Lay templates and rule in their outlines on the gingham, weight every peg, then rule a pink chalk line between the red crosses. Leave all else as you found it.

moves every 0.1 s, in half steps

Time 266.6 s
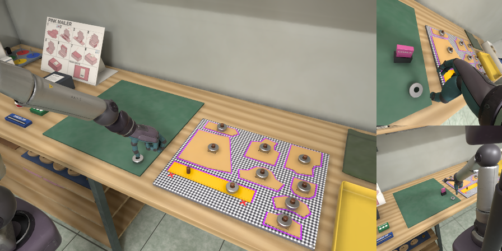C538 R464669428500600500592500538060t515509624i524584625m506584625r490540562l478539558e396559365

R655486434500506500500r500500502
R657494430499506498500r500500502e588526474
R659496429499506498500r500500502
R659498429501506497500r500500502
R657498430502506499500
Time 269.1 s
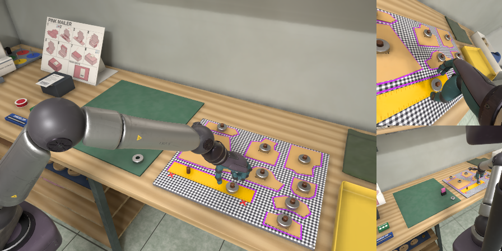C538 R530674401500600500595500530059t515510624i524584625m506584625r490540566l479539559e436580352

hold
hold
R496488497
R491478500
R477464507
R455456518500502500500
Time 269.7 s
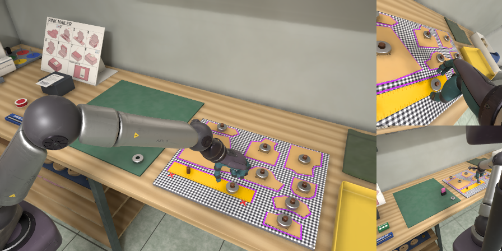C538 R529671401500600500596500530059t515510624i524584625m506584625r490540566l479539559e435579352

R419464534
R385476546500504500500
R359488557500506500500
R343494562500506500500
R336498566500506500500e392448552
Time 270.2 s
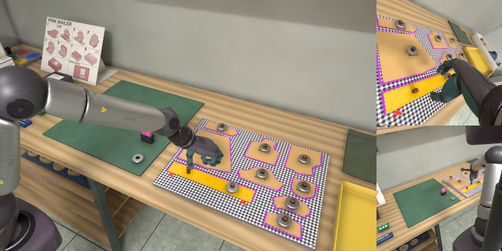C538 R505667412500600500596500527059t515510624i524584625m506584625r490540566l479539559e419568360

R334498565500506500500e393456545
R332500566500506500500e397462536
R332500566498506501500e403470526
R334500565498506501500e414476516
R337500563500506500500e428482507
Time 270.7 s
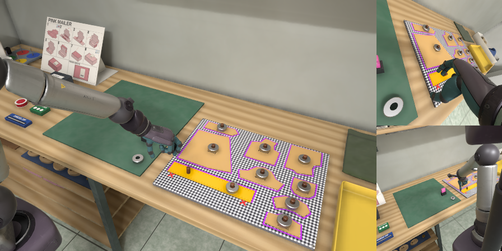C538 R472667425501600500597500523059t515510624i524584625m506584625r490540566l479539559e399560367

R352508558500506500500e445488507
R371518551500506500500
R407534537
R440544523
R470542511
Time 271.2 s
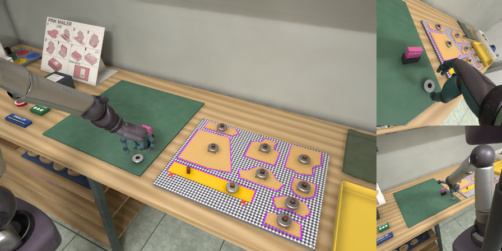C538 R451672434501600499598499520059t515510624i524584625m506584625r490540566l479539559e392559370

R488532504
R496518500
hold
hold
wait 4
R503500496
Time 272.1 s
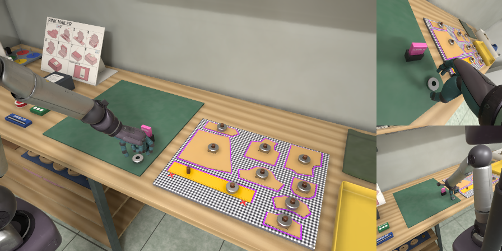C538 R450676434501600499598500520059t515510624i524584625m506584625r490540566l479539559e393560373

hold
hold
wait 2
R499502498
R499506498
R499516498
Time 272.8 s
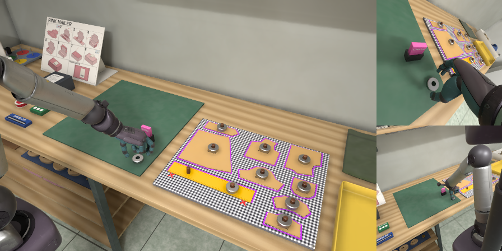C538 R451676434501600499598499520059t515510624i524584625m506584625r490540566l479539559e393560373

R498524496
R498530496
R498530496t500506500i500494500m500494500
R499524498t500512500i500488500m500488500
Rt500512500i500488500m500488500
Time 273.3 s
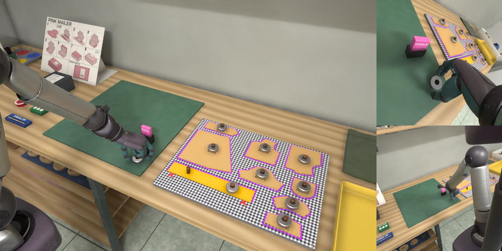C538 R450681434501600499598500520048t515515624i524578625m506578625r490540566l479539559e395562377

Rt500511500i500488500m500489500
Rt500497500i500495500m500495500
Rt500502499i500499499m500499499
Rt501511498i499497499m500496498r500500498l500501499
R499500498t502521495i499493498m500494497r500500497l500500497
Rt502522495i499491498m500492497l501500497
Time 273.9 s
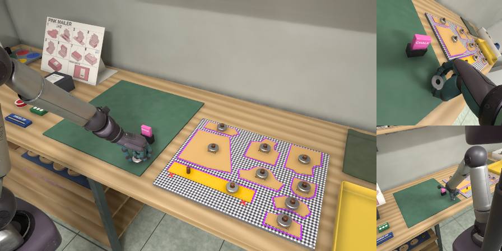C538 R450682434500600499598500520035t515521624i524570625m506571625r490540564l479539558e395562378

Rt501518496m500491498r500500497l501501497
R501492497t501514498i499492499m500492499r500500497l501501498
R503480496m500492498l500500498
R516454492500502500500r500500497l500500498
R533430486t501515497l500500498
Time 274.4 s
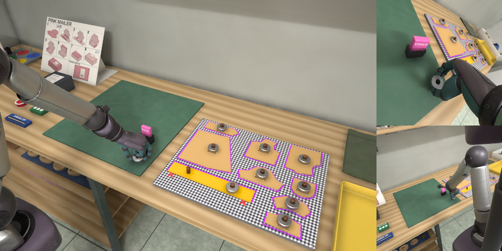C538 R451680434501600499598500520034t515521624i524570626m506570625r490540560l479540554e395561376

R565420474501506502500
R595426462501508502500t501518496r500501498l500501498
R623446452503510501500t501520495i499491498m500491497
R640468446502512499500t502522494i498490497m500490496
R649486441502512499500r499501499l500501499e564518497
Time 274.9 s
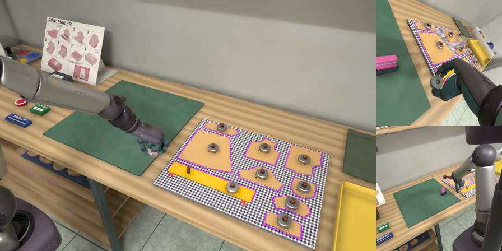C538 R469668427500600500599500514034t515521624i524570625m507570625r490541557l478541552e396560369

R648494442500512500500
R632500446500510500500m499490497r500501499
R609506454500508500500
R573514468502506499500
R544522480t501520495r499501499
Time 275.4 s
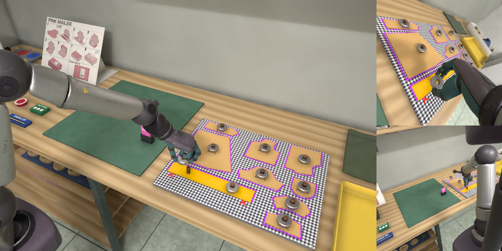C538 R494668417499600500600501508034t515522624i524570625m506570625r490542556l478542551e409565369

R521522489
R508518494499502498500
hold
hold
hold
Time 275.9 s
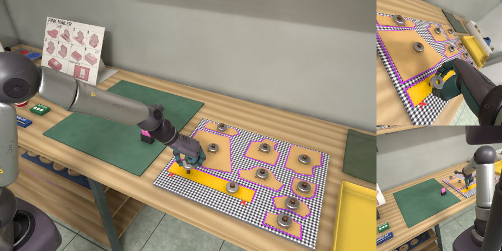C538 R497672416500600500600500507034t515522624i523570625m506570625r489543556l478542551e412566371

hold
hold
hold
hold
R498498501
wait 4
R499502498
R499504498
R499508498
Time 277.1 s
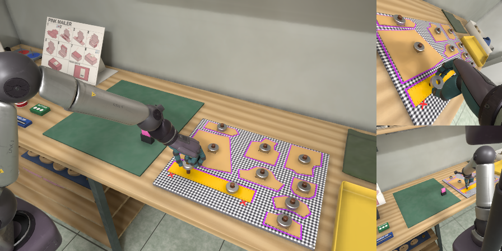C538 R497672416500600500600500507034t515522624i523570625m506570625r489543556l478542551e412566372

R497510499
R497512499
R497512499
R499512498
R499512498
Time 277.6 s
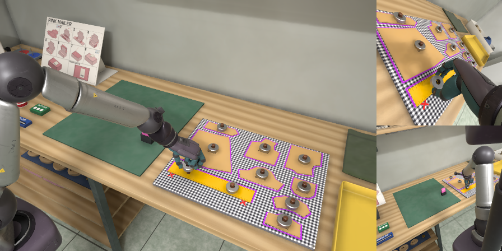C538 R496675416500600500600500507034t515522624i523570625m506570625r489543556l478542551e413567373

R499512498
R499512498
R499514498
R499514498t500520495i499490498
R499514498
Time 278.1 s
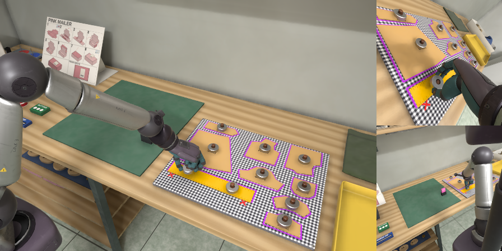C538 R497678416500600500600500507034t515522624i524570625m506570625r489543556l478542551e414568375

R499512498
R499512498
R498510501
R498508501
hold
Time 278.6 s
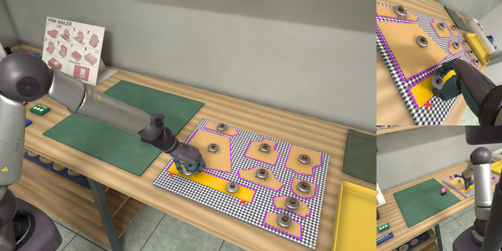C538 R497680417500600500600500507034t514522624i524570625m506571625r489543556l478542551e414569376

R499500498
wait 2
R499502498t501510498i499495499m500494498
Rt500501500i500499500m500499500
R499500498t500498500i500502500m500502500
R497494499t500497500i500505500m500505500
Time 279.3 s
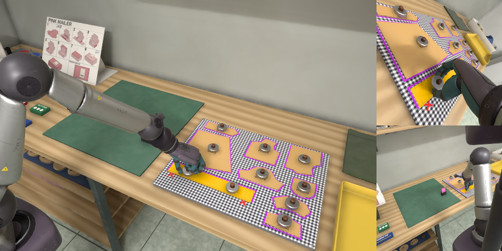C538 R497681417500600500600500507037t514519624i524571625m506572625r489543556l478542551e414569377

R495476503500498500500t500492500i500511500m500510500r500499502l500499501
R488452508500492500500t501492500i500511500m500509500r501497503l501497503
R471426528500480500500t501496500i500506500m500505500r500498506l501498505e474474448
R452412551500464500500i500501500r500499504
R427420579500448500500i500499500r500500503l500500502
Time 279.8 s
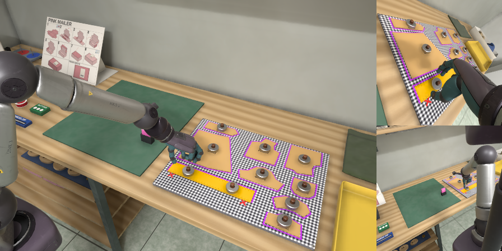C538 R492670422500600500598500519053t515513624i524581625m506581625r490540561l479539556e411566370

R407436600500434500500r500500502l500500502
R393462616500424500500r500500502
R386480622500420500500t500506500i500494500m500494500r500500504l501500504
R385490622503418501500t500512500i500488500m500488500
R386496622503420501500t500512500i500488500m501488500e544516485
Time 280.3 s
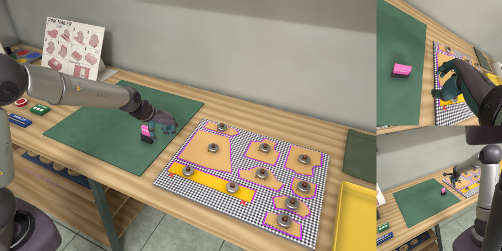C538 R471664445500600499576501565037t515520624i524572626m506573625r490540566l479539560e408563364

R398496609503428501500t501505499i500498499m500498499l501500500
R414498592503440501500t500502500i500497500m500497500l500500499
R440496563502456499500t500503499i500497499m500497499
R462498539502472499500t501511498i499491499m500492498r500500497l500500498
Rt500501500i500499500m500499500r500501500l500500501
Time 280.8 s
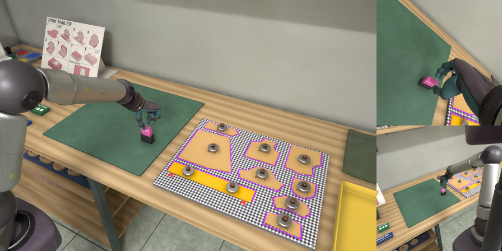C538 R457663460500600500550500587020t516530623i523564624m506565624r490540565l479539558e416567364

Rt501507499i499497500m500497500r500500499l500500499
Rt499495502i500504501m500503502r500500502l500500501
Rm500502501
Rt499495501r500500501
Rt500498500
hold
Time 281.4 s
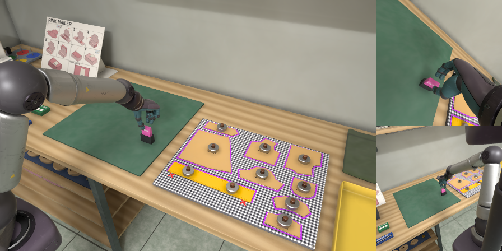C538 R457663460500600500549500587027t515526624i523568625m506568626r490540566l478539559e417567364

hold
R497502499
R498508501
R498520501
R499534503t500505500i500495500m500495500
R499542503
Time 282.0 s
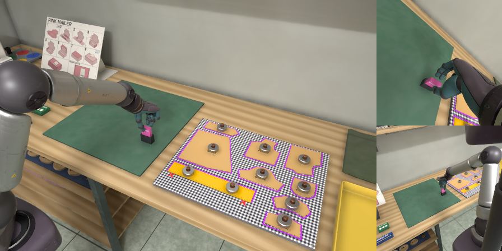C538 R457667461500600500549500587023t515528624i523566626m506565626r490540566l478539559e418568365

R498544501t500505500i500495500m500494500
R498536501500498500500t500504500i500495500m500494500
R497524499t500504500i500495500m500494500
R499512498t500504500i500494500m500494500
R499506498500500500500t500499500i500494500m500499500
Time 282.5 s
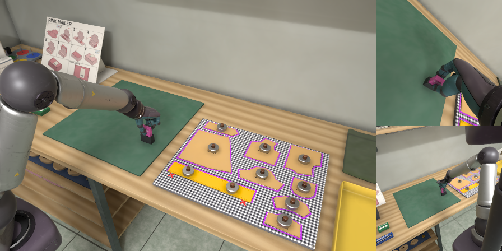C538 R457673461500600500548500588011t515532625i524558626m506558626r490540566l478539559e420570368

Rt500502499i500499499m500498499
Rt501513496i499496498m500494497r500500498l500500499
Rt502524492i498492496m499490495r500500497l501500497
Rt503528488i498488495m499487493r500500497
Rt503527489i498487495r500500497l501501497
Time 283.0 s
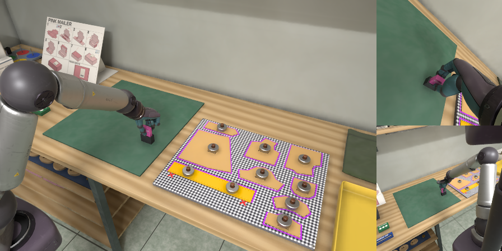C538 R457673461500600500548500588008t515534624i524558625m506557625r490540563l479539557e420570369

Rr500500497l501501498
R499496498r500500497l500500498
R499492498r500500497l500500498
R499482498
R501466497r500501497l500501498
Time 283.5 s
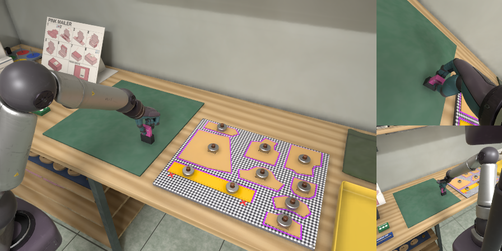C538 R456672461500600500548500588008t515534624i524558625m506557625r490540559l479540553e419569368

R502448495
R509436482
R518430464r499501499l500501499
R536436433e498490420
R552448403500498500500e503494403
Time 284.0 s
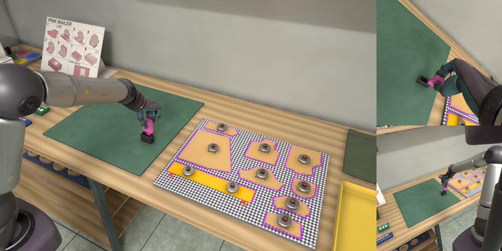C538 R460660455500600500548500588008t515534624i524558625m506557625r490541557l478541552e417567360

R567466375r500501499l500501499
R575482360500496500500
R579494353
R578502352
R569518365500498500500
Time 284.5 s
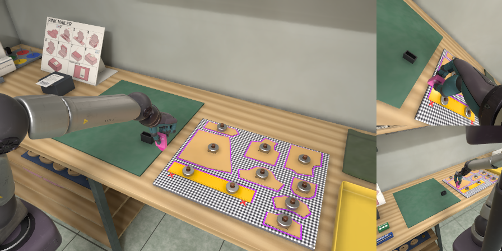C538 R475657428500600500547500588008t515534624i524558625m506557625r490542556l478542551e419569338

R559534386
R540552420
R524560450
R512552474
R504538489
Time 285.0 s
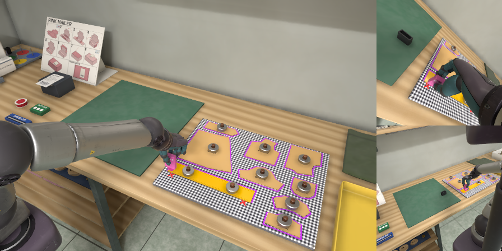C538 R482667415500600500546500589008t515534624i524558625m506557625r490542556l478542551e423574327

hold
hold
hold
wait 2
R498502501
R496506502
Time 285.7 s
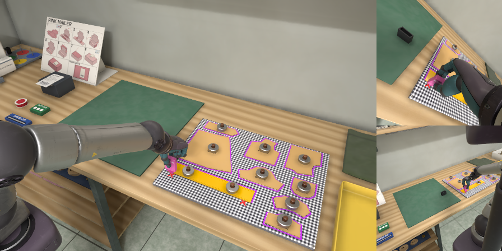C538 R482669415500600500546500589008t515534624i524558625m506557625r490542556l478542551e424575327

R493512504
R493518504
R494518501
R496514500
hold
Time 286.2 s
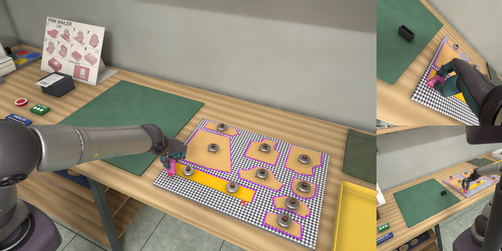C538 R481672415500600500546500589008t515534624i524558625m506557625r490542556l478542551e426576328

hold
hold
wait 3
R500502500
R504502498
R512502492
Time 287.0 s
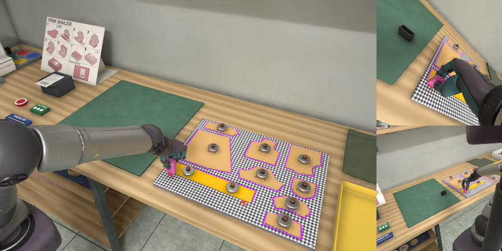C538 R481672415500600500546500589008t515534624i524558625m506557625r490542556l478542551e426576328

R521500487
R533500481
R542502477
R547502474
R549502473
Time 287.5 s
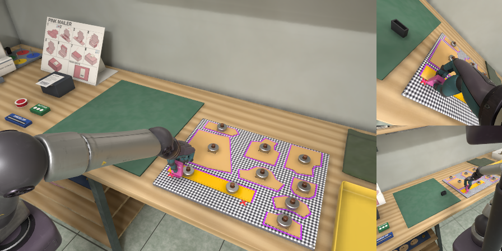C538 R488672412500600500546500589008t515534624i524558625m507557625r490542556l478542551e429579326

R551502472
R553500471
R553500471
R553502471
R553502471
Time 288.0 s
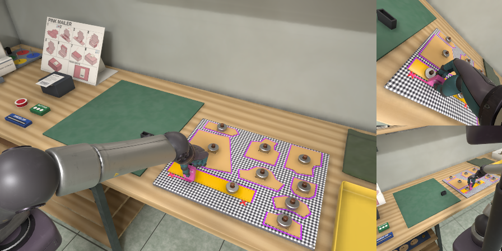C538 R499672407500600500546500589008t515534624i524558625m507557625r490542556l478542551e433584322

R553502471
R553500471
R551500472
R551502472
R551502472
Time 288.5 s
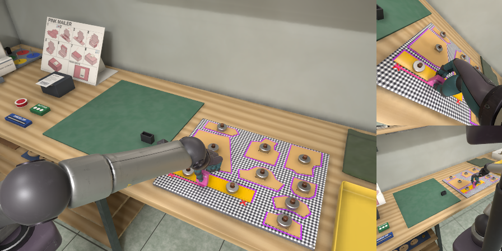C538 R509672401500600500546500589008t515534624i524558625m507557625r490542556l478542551e437589320

R551500472
R551502472
R551502472
R551502472
R550502471
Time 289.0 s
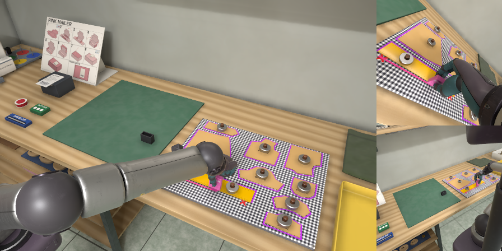C538 R519672396500600500546500589008t515534624i524558625m507557625r490542556l478542551e441595320

R550502471
R551500472
R551500472
R551500472
R551502472
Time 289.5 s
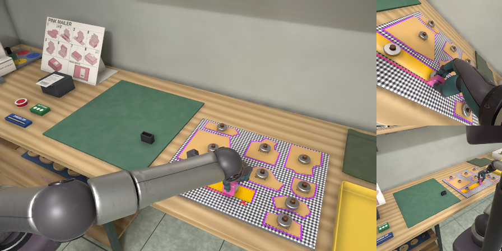C538 R529672391500600500546500589008t515534624i524558625m507557625r490542556l478542551e445601320

R551502472
R549500473
R544500476
R537500479
R524500486
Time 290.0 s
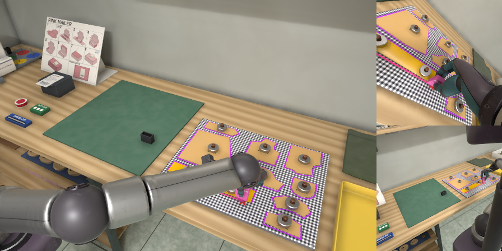C538 R538672386500600500546500589008t515534624i524558625m507557625r490542556l478542551e449607322

R516500492
Rt504526489i497486494m499487494r500501500
hold
hold
R497500499
hold
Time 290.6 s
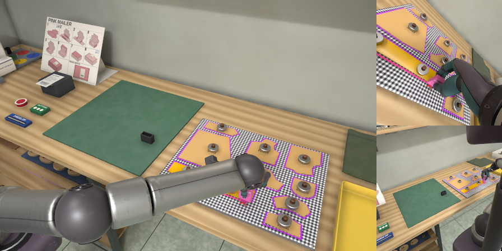C538 R540672385500600500546500589008t516534624i523558625m507557625r490543556l478542551e451608323

hold
R496490500
R495478503
R483450515
R466426530
R436418556
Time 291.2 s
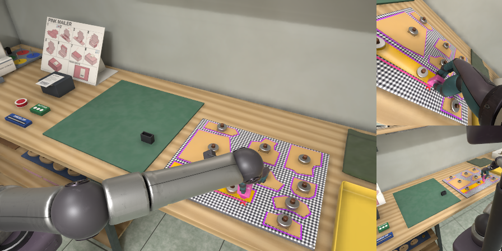C538 R538667387500600500546500589008t516534624i523558625m507557625r490543556l478542551e449604324

R411428578
R391452599e451422513
R376474611e452426520
R370490616
R367496618501502502500
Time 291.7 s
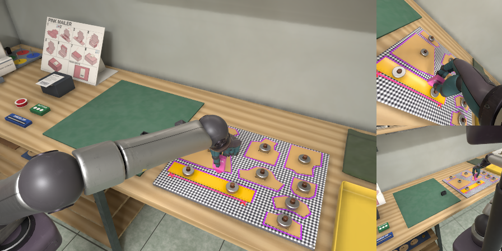C538 R518657406500600500546500589008t516534624i523558625m507557625r490543556l478542551e439589327

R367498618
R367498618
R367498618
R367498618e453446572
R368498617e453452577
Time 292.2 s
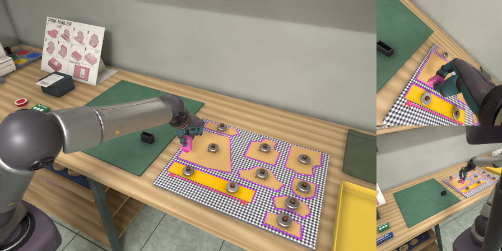C538 R493657430500600500547500588008t516534624i523558625m507557625r490543556l478542551e430576339

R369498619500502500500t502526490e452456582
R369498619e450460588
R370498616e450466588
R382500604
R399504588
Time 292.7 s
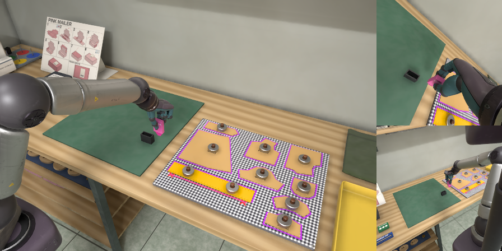C538 R468657453500600500548500588008t515534624i523557625m507557625r490543556l478542551e421568356

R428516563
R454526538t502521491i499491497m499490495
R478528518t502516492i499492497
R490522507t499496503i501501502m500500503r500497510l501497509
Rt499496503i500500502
